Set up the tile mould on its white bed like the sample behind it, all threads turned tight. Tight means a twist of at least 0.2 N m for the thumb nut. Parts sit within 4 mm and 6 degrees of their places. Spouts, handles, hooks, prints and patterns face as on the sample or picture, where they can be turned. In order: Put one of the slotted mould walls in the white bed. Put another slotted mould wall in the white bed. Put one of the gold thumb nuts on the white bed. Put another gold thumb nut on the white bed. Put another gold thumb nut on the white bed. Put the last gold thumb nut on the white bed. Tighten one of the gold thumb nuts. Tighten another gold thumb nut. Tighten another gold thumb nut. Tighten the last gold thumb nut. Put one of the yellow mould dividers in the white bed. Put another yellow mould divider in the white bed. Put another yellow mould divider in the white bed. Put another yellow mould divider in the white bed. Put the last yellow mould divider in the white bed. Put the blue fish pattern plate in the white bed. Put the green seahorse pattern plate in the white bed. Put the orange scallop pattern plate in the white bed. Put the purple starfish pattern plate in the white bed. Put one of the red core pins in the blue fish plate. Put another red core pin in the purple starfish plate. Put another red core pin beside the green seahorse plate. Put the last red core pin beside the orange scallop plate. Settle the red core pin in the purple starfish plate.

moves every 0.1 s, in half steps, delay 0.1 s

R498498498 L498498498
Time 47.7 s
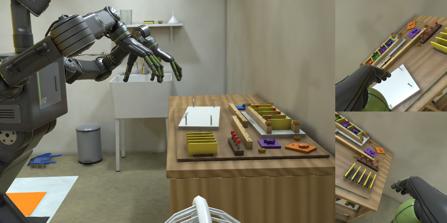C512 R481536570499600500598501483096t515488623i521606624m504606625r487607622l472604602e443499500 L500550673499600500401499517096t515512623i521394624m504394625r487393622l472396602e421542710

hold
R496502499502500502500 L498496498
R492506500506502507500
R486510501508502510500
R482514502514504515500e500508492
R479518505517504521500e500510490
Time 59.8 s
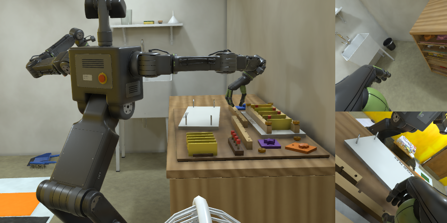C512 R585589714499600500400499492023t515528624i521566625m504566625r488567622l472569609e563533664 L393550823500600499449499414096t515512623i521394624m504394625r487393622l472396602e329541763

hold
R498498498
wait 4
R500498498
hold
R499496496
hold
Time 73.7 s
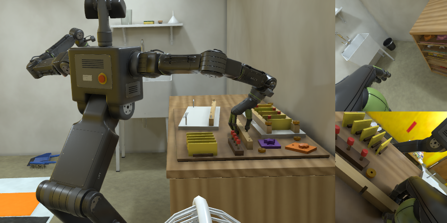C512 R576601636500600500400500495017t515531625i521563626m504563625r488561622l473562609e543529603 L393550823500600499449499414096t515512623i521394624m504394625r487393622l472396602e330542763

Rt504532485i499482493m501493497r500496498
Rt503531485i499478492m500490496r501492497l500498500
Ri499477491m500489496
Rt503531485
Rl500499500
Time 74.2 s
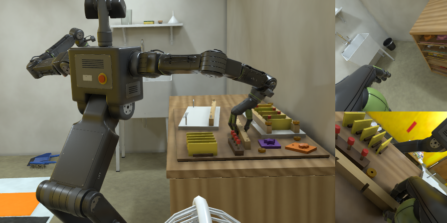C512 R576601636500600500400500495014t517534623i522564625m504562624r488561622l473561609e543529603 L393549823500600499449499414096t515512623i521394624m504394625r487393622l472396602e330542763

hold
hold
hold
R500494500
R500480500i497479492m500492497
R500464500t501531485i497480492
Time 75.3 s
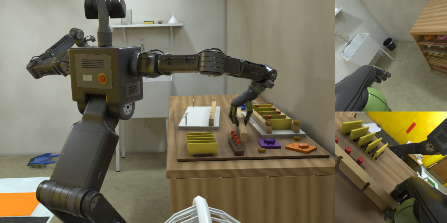C512 R576592636500600501400500495014t517534623i519564625m504562624r488559621l472561609e542528602 L393549823500600499449499414096t515512623i521394624m504394625r487393622l472396602e330542763

hold
hold
R498480502t500529486
R494462510
R481450527e495484497
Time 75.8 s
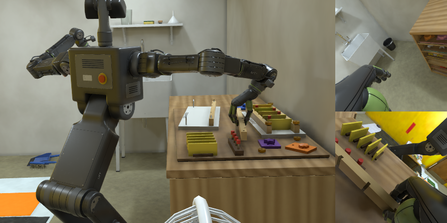C512 R576591636500600500400500495014t517534623i519564625m504562624r488559621l472561609e542528602 L393549822500600499449499414096t515512623i521394624m504394625r487393622l472396602e330542763

R468448548500500502500e498470502
R456462569e507474511
R448484586t499529487r501495498
R444494590500502502500
R444496590
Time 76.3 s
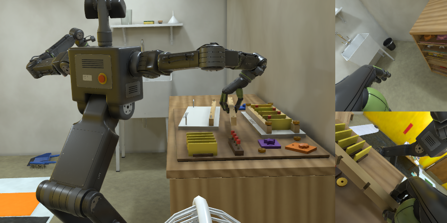C512 R565581653499600500400499495014t516534623i519564625m504562624r488559621l472561609e544524604 L393550823500600499449499414096t515512623i521394624m504394625r487393622l472396602e330542763

R444498590
R444498590502500502500
R444498588
R444498588503502503500
R444498588
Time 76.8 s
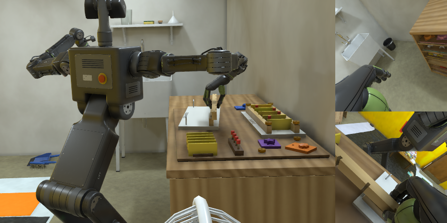C512 R552581675498600500400498496014t516534623i519563625m504562624r488559621l472561609e550528612 L393550823500600499449499414096t515512623i521394624m504394625r487393622l472396602e330542763

R444496588t498528487m501493497r500496498
R444496588
R446498588
R449500581500502502500e524524581
R453500574e518518572
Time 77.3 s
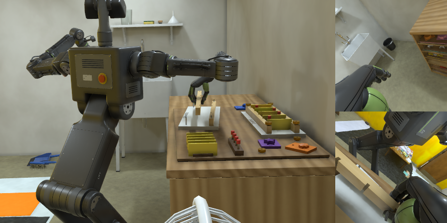C512 R535581702496600501400497496014t515534623i519563625m504562624r487560621l472561609e561538635 L393550823500600499449499414096t515512623i521394624m504394625r487393622l472396602e330542763

R463504555e511516557
R477508534e506512534
R489506515
hold
hold
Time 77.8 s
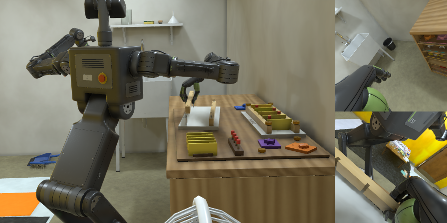C512 R528583713496600501400496497014t515534623i519563625m504562624r487560621l472561609e562541645 L393550823500600499449499414096t515512623i521394624m504394625r487393622l472396602e330542763

hold
hold
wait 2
R499498496
R501498494
hold
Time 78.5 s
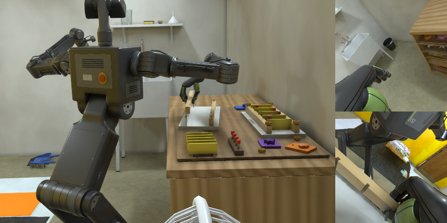C512 R528583713496600501400496497014t515534623i519563625m504562624r487560621l472561609e562541644 L393550823500600499449499414096t515512623i521394624m504394625r487393622l472396602e330542763

hold
hold
R498502498500504500500
R498508498500508500500
R500506498500508500500
hold
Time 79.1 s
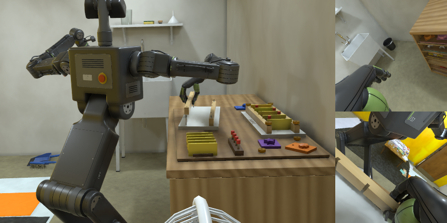C512 R528585713496600501400496501014t515534623i519563625m504562624r487560621l472561609e562541643 L393550823500600499449499414096t515512623i521394624m504394625r487393622l472396602e330542763

hold
hold
R500500498
R499502496
R499506496
R500508498
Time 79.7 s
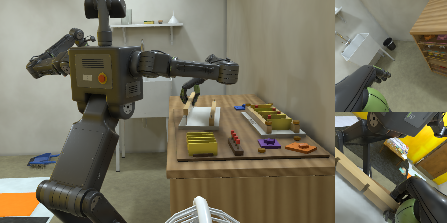C512 R528585713496600501400496502014t515534623i519563625m504562624r487560621l472561609e562541643 L393550823500600499449499414096t515512623i521394624m504394625r487393622l472396602e330542763

R500508498
R500506498
hold
hold
hold
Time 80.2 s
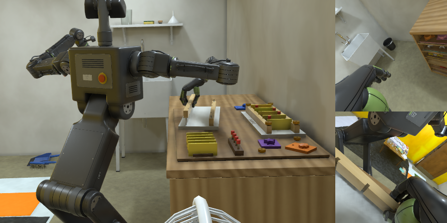C512 R528588713496600501400496502014t515534623i519563625m504562624r487560621l472561609e562542643 L393550823500600499449499414096t515512623i521394624m504394625r487393622l472396602e330542763

R500510498
R498524498
R498532498
R500530498
R500524498
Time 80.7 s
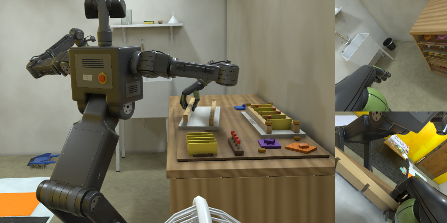C512 R528593713496600501400496502014t515534623i519563625m504562624r487560621l472561609e562543643 L393550823500600499449499414096t515512623i521394624m504394625r487393622l472396602e330542763

R500518498
R499510496
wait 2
Rt499515495i501489497m500496499r500498499
R500498498t501500500i500499500m500499500r500499500
Rt500498500i500502500m500502500r500502500l500502500
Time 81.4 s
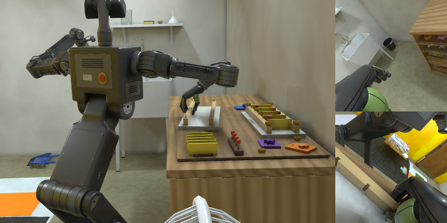C512 R528597713496600501400496502015t515533623i520563625m504562625r487560621l472561609e562544643 L393550823500600499449499414096t515512623i521394624m504394625r487393622l472396602e330542763

Rt500496500i499504500m500504500r500504500l500505500
Rt499492500i500507500m500508500r501505499l499511500
Rt499492500i501507500r500509500l500509500
Rt500495500i501502500m500504500l500507500
R500496498
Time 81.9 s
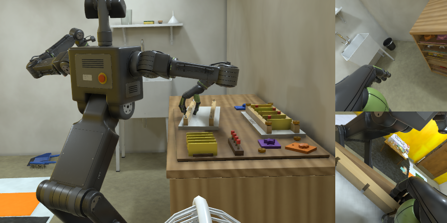C512 R528597713496600501400496502032t515524624i520571625m504570625r488567621l472571609e562544643 L393550823500600499449499414096t515512623i521394624m504394625r487393622l472396602e330542763

R500480498t500500501
R500464498i501500500m500500501
R500458498
R500464498
R500478498
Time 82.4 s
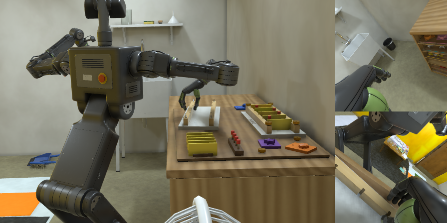C512 R528590713496600501400496502032t515523625i521570625m504570626r487570621l472573609e562543643 L393550823500600499449499414096t515512623i521394624m504394625r487393622l472396602e330542763

hold
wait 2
Rt500499500i500502501
Rt500492501i500510502m500506501r500495498l500499500
Rt500479502i501521502m501518502r501482487l503486495
Rt500470500i502530499m502529501r502470467l507469480
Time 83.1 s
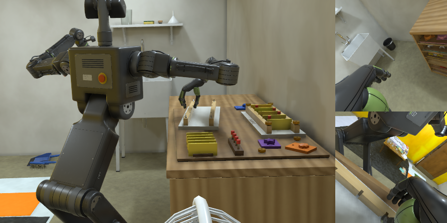C512 R528588713496600501400496502036t515522625i521573626m504571626r487569621l472572609e562542643 L393550823500600499449499414096t515512623i521394624m504394625r487393622l472396602e330542763

Rt501473497m502529499r502477456l507469462
Ri502515496m502520497r502488463l504483460
Rt500492498m501509498r501499478
Rl500500489
Rr500501496l500500498
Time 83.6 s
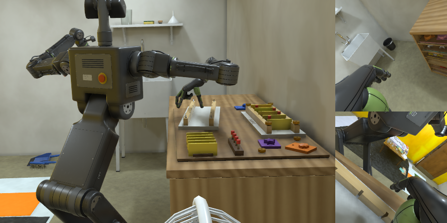C512 R528588713496600501400496502096t515489623i524602625m506606625r490540571l479539566e562542643 L393550823500600499449499414096t515512623i521394624m504394625r487393622l472396602e330542763

R503490493500504500500t500511501i500490500m500488500r500500498l500500496
R508474488500510500500
R521466477500520500500t500514501m500488500
R537470457500530500500t500512500i500492499m500488500
R549480444500534500500t500512500i500489500m500488500
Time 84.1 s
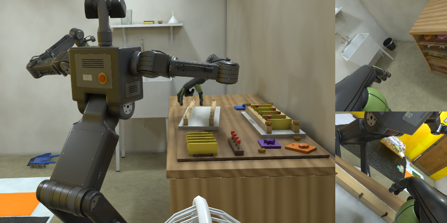C512 R531583710496600501401496513076t515501625i524592626m506593625r490540567l479539560e560538633 L393550823500600499449499414096t515512623i521394624m504394625r487393622l472396602e330542763

R552490441500536500500t500512500i500488500m500488500
R551496445500536500500t500511500i500488500m500488500
R549500446500536498500t500510500i500489500m500489500
R548500448500536498500t500508500i500495500m500495500
R546498451498536500500t500502500i500496500m500496500e463474443
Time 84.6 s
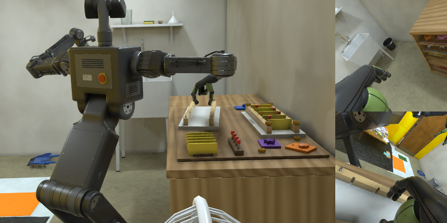C512 R545581694497600502411497546041t515518625i524574626m506574625r490540567l479539560e551528613 L393550823500600499449499414096t515512623i521394624m504394625r487393622l472396602e330542763

R545498453498536500500t500499500i500499500m500499500e461480447
R545500453500538500500t500504499i500496499m500496499r500500499l500500499
R543500453500538500500t500501500i500499500m500499500l501500500
R541498454500536498500t500506499i500497499m500497499l500500499
R541498456500536498500t499500500i500501500m500501500l500500501
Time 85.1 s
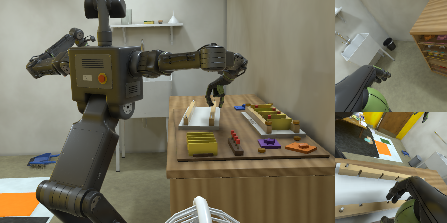C512 R556581683498600503430496571034t515522624i524570625m506571625r490540566l479539559e542523603 L393550823500600499449499414096t515512623i521394624m504394625r487393622l472396602e330542763

R541498456498536500500t500499500
R542498458498536500500
R542500458500536498500t500499500
R540500458500536498500
R540498458500536500500l500500499
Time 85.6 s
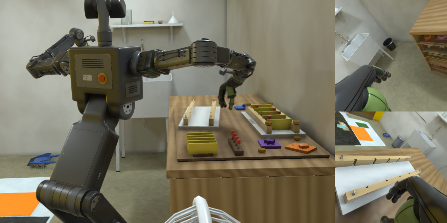C512 R568581671499600502458498591035t515522624i524571625m506572625r490540566l479539560e533518595 L393550823500600499449499414096t515512623i521394624m504394625r487393622l472396602e330542763

R540498458500536500500
R540498458500536500500
R540500458498536500500
R540498458498538498500
R540498458498536498500
